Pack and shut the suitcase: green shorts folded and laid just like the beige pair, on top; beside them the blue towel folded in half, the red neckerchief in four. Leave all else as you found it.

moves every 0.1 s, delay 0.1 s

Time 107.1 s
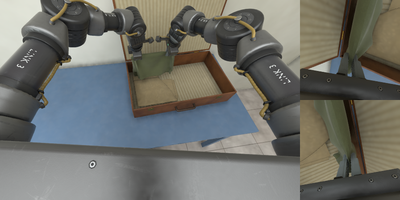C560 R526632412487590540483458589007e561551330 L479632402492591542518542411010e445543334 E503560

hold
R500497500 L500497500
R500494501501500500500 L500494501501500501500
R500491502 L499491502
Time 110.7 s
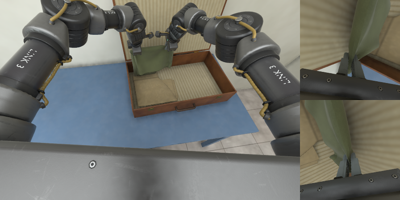C560 R525626420485585551484447583007e560552330 L477626410489585552516553417010e445544334 E503560

hold
hold
hold
hold
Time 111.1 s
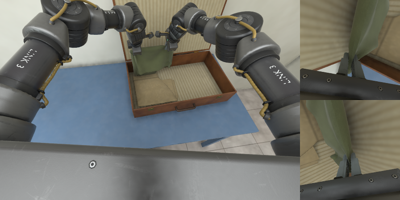C560 R524626420485585551484447583007e560552329 L477626410489585552516553417010e445544334 E503560

hold
hold
hold
hold
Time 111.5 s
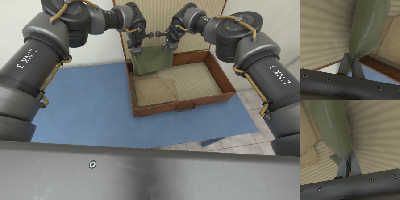C560 R524626420485585551484447583007e560552329 L477626410489585552516553417010e445544334 E503560

hold
hold
hold
hold
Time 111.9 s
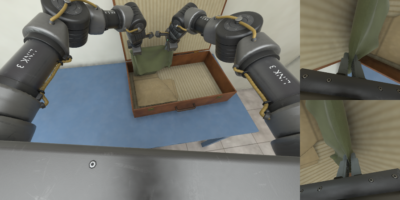C560 R524626420485585551484447583007e560552329 L477626410489585552516553417010e445544334 E503560

hold
hold
hold
hold
